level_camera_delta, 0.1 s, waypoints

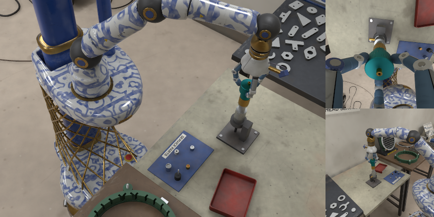R 301 941 849, -1 100 1, -88 0 -47, 45, tips 0 -30 146, 24 17 146, -29 14 146. Base. Camera 1213, 2 78 62, 100 -2 0

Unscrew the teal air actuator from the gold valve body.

R499499501500488500485t500525489i472481483m532484482 B500500500
